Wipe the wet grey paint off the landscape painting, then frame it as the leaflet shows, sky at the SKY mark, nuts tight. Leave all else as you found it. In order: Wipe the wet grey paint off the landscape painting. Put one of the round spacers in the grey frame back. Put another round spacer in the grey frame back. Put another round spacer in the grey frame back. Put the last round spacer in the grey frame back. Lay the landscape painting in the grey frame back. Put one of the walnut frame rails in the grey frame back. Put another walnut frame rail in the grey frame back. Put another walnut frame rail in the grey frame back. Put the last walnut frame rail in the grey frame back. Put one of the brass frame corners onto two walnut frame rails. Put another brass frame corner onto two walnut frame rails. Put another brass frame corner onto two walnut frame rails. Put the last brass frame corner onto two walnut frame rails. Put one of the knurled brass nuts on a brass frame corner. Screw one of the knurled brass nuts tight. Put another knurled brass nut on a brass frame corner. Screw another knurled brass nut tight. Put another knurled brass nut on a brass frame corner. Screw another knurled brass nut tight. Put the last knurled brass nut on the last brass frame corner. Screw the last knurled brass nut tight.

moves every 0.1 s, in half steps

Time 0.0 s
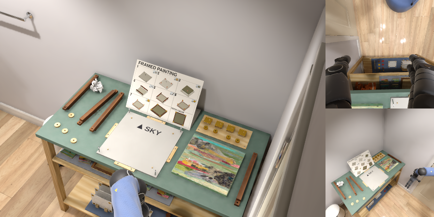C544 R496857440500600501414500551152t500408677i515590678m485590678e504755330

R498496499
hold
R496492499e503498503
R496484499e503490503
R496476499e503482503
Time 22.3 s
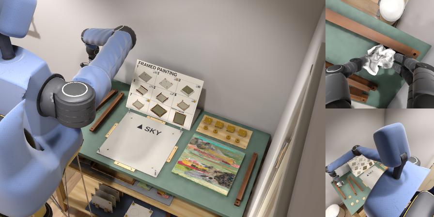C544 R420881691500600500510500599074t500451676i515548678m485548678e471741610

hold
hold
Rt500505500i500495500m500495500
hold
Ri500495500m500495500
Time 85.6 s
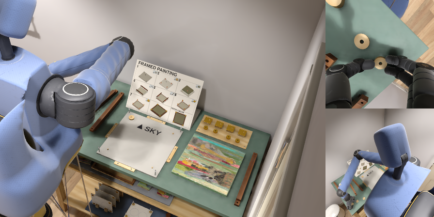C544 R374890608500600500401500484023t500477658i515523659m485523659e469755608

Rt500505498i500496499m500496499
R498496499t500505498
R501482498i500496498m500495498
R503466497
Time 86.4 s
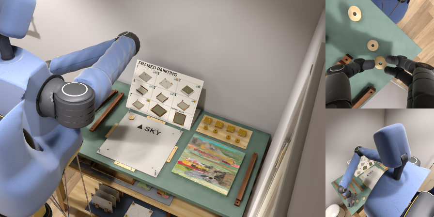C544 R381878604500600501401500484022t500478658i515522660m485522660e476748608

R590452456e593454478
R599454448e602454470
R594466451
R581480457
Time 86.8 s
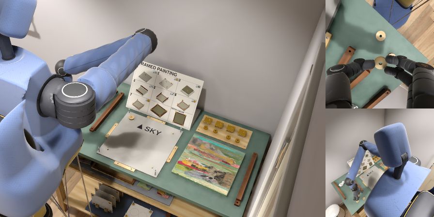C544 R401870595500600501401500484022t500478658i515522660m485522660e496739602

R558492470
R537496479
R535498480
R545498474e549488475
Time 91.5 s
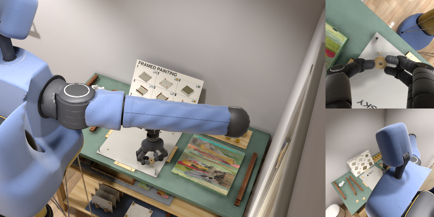C544 R511880539500600500401500484022t500478658i515522660m485522660e580737478

R505526479
R503522486
R499516491e500504489
R498514495e499502496
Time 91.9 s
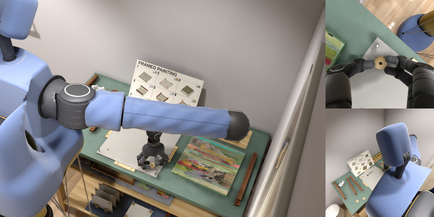C544 R512885536500600500401500484022t500478658i515522660m485522660e580739476

R498508499
R500504500
R497502501i500496499
R496500499
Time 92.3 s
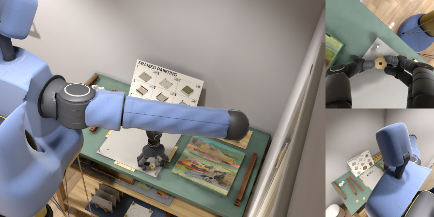C544 R512886536500600500401500484022t500478658i515522660m485522660e580740477

R496500499
R499500497
R498500499
R497500501
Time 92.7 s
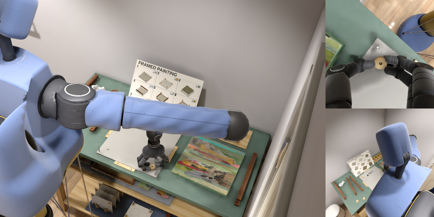C544 R512887536500600500401500484022t500478658i515522660m485522660e580740476

hold
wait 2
R496500499
R496502499t500504498i500497499m500497499
Rt500501500i500499500m500499500
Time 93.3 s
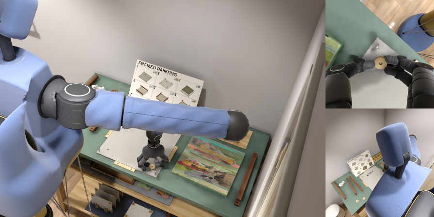C544 R512888536500600500401500484022t500478658i515522660m485522660e580741477

Rt500499500i500501500m500501500
Rt500497500i500502500m500502500
Rt500496500i500504500m500504500
Rt500490501i500509500m500509500
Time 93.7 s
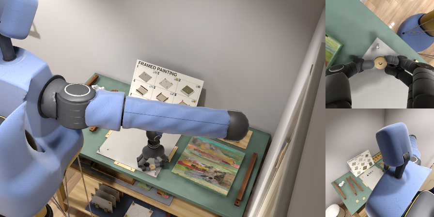C544 R512888536500600500401500484026t500475658i515524660m485524660e580741477

Rt500491501i500509500
R498498499m500506500
Rt500497500
hold
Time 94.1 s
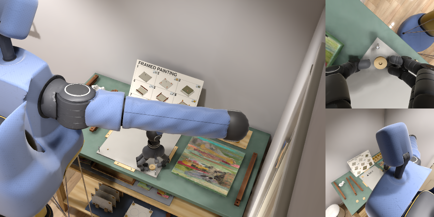C544 R512888536500600500401500484043t500466659i515532660m485532660e580741477

R496494499
R494478500500498500500
R491458501
R480444508500494500500i500498499m500499499
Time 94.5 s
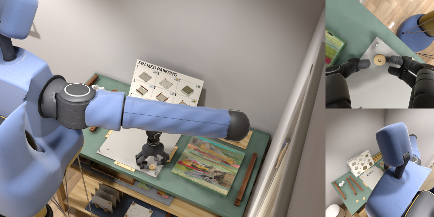C544 R511882537500600500401500483044t500466659i515532660m485532660e580739476

R464440513500488500500i500499500m500500501e502480520
R436440524500480500500t500499500i500499500m500499500e499482561
R413442535500474500500t500501500i500501501m500500501
R403454540498472499500i500501500
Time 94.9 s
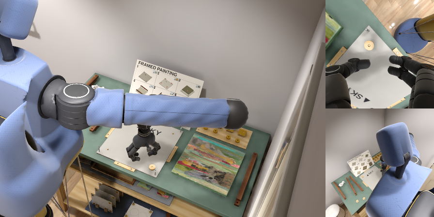C544 R497870542499600501405500468043t500466659i515532660m485532660e580736488

R408468537498472499500t500501500
R429480528498478499500
R447490517500484500500e485504567
R455496514500488500500
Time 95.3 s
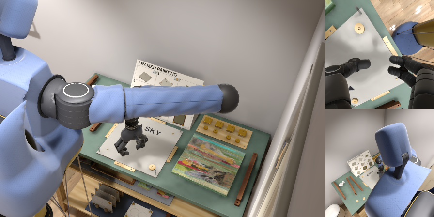C544 R484867548500600500411500455043t500467659i515532660m485532660e576738510

R452498517500486500500
R436498526500480500500
R421498531500476500500
R426498529500478500500
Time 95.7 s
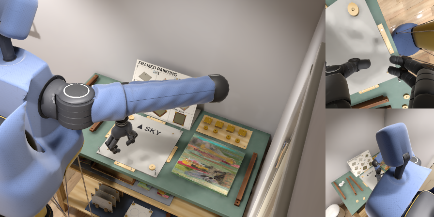C544 R470867553500600500419500442043t500467659i515532660m485532660e569741529

R444498520500484500500e466508566
R455498514500486500500
R455496514500486500500
R439498521500482500500
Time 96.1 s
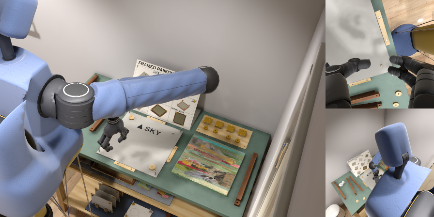C544 R462867556500600500424500435043t500467659i515532660m485532660e561743544

R425498531500478500500
R425498531500478500500e444510580
R438496525500482500500e454502562
R453496517500486500500
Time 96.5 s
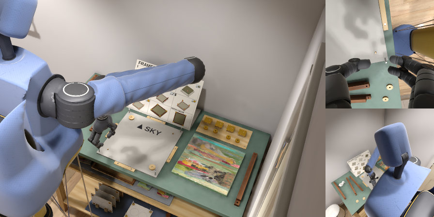C544 R447867563500600500436500424043t500467659i515532660m485532660e548745562

R459498513500488500500
R446498519500484500500
R429498526500478500500e441506564
R429498528500480500500e435486570
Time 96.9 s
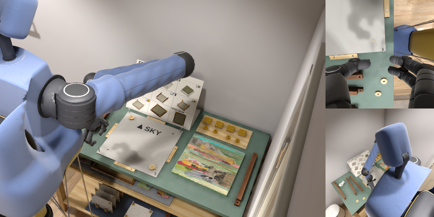C544 R435867567500600500446500416043t500467659i515532660m485532660e537747573

R441498523500484500500e441466564
R459496515502488501500e460470541
R471498509502490501500
R469498510500490500500
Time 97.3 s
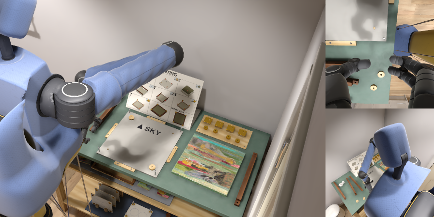C544 R427867570500600500454500411043t500467659i515532660m485532660e526742584

R454502516500486500500
R433506527500480500500
R418510533500476500500
R419514531500476500500
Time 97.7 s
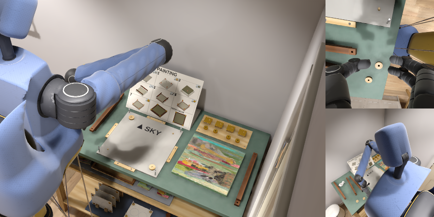C544 R413869576500600500467500405043t500467659i515532660m485532660e513745592

R429516526500478500500e437516533
R442516520500482500500e453512526
R452514517502486501500e459510519
R466518513502490501500
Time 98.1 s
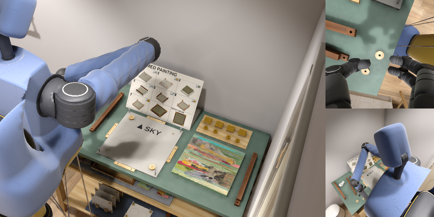C544 R402873580500600500479500402043t500467659i515532660m485532660e500748599

R476522508502494501500
R484524503500496500500
R491522501
R496514501
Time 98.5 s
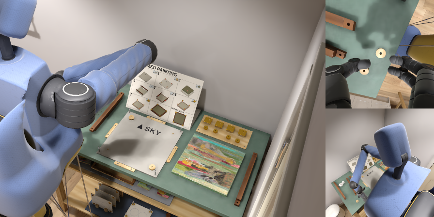C544 R399878581500600500482500402043t500467659i515532660m485532660e496752600

hold
hold
hold
hold
R503518497
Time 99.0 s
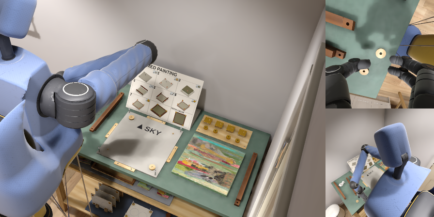C544 R399878581500600500481500402043t500467659i515532660m485532660e497752599

R511536493
R511544493
R508540494
R501534496
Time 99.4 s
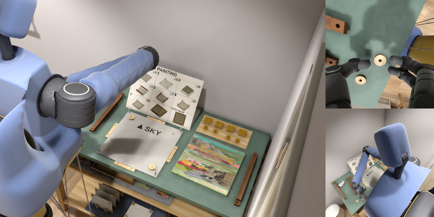C544 R402888580500600500481500402043t500467659i515532660m485532660e499759597

R499524497
R496512499
R498504499
hold
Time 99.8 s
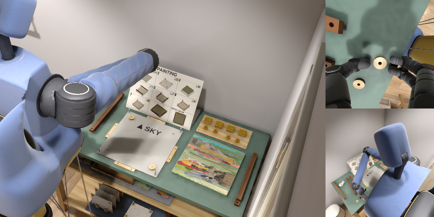C544 R402890580500600500481500402043t500467659i515532660m485532660e499761596

Rt500505500i500496500m500495500
Rt500513500i500488500m500488500
Ri500488500m500487500
Rt500503500i500496500m500499499
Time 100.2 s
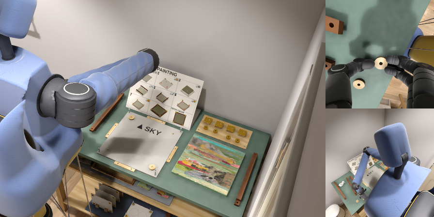C544 R402890580500600500481500402023t500477659i515523660m485522661e499761596

Rt500498499m500499499
Rt500499498i500500499m500499498
Rt500501498i500498499m500497499
Rt500503499i500497499m500496499
